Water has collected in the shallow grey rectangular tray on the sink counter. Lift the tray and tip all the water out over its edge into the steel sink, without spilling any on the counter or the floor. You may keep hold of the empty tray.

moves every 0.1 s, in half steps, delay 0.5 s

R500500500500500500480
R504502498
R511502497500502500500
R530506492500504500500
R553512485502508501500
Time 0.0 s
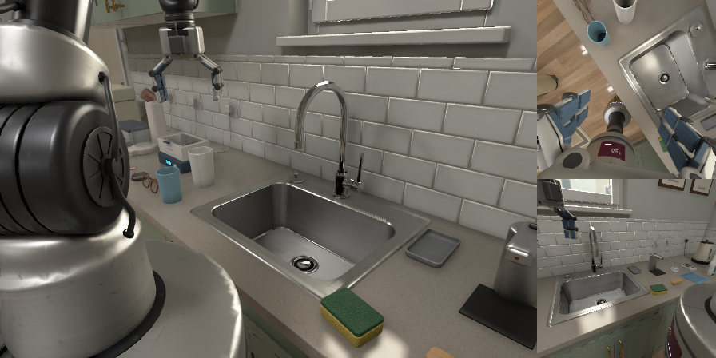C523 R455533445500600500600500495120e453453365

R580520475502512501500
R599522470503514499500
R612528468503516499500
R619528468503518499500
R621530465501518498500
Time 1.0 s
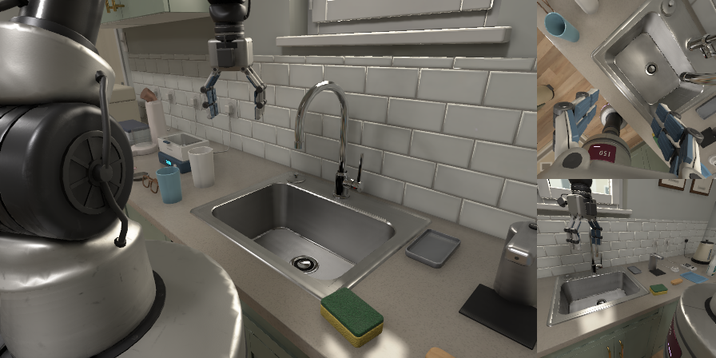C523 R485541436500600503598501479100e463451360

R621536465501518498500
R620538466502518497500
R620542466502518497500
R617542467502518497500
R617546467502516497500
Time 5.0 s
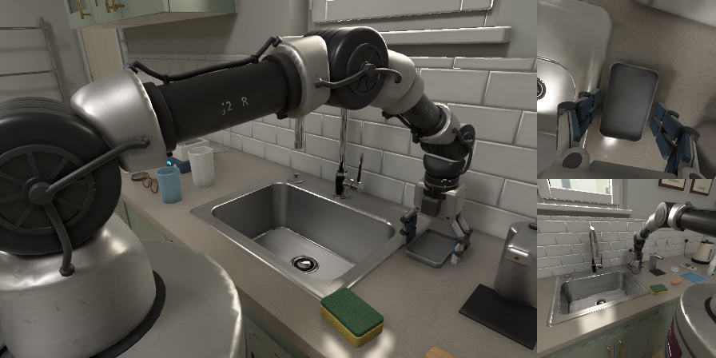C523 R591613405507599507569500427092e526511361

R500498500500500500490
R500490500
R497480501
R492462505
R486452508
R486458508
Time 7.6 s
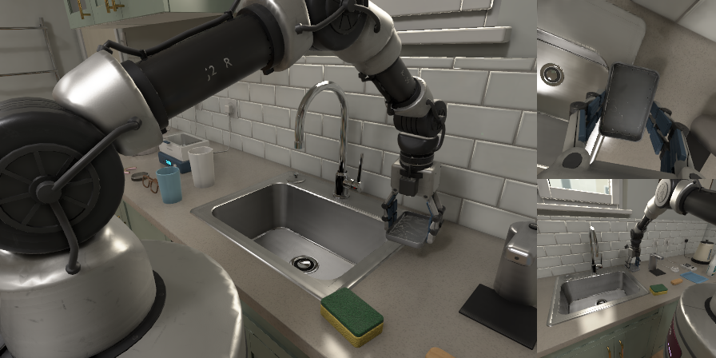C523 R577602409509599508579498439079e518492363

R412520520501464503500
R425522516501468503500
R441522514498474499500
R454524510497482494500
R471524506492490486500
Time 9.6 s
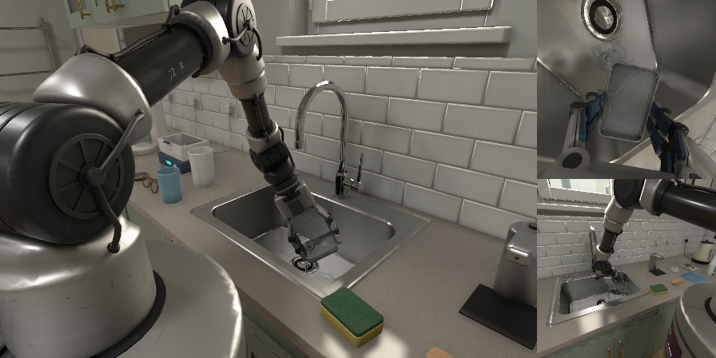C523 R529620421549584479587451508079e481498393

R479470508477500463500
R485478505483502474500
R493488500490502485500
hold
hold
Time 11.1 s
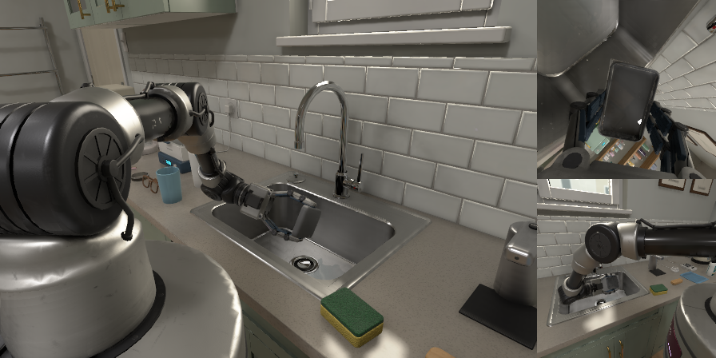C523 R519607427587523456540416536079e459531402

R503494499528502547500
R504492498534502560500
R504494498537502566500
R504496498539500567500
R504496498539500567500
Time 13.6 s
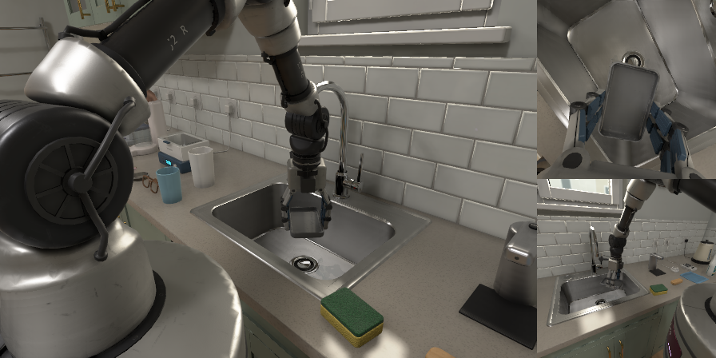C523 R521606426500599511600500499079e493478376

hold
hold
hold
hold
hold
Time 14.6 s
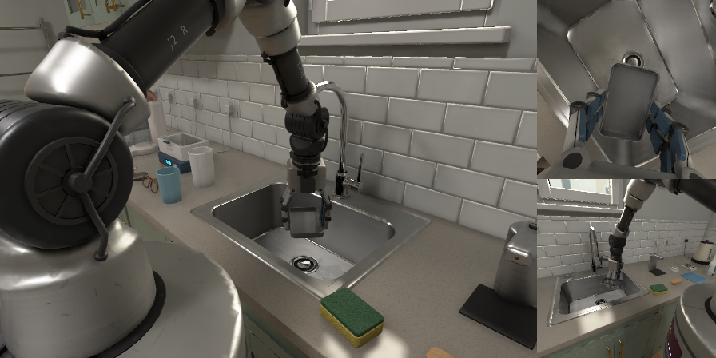C523 R521606426500599511600500499079e493478376

done
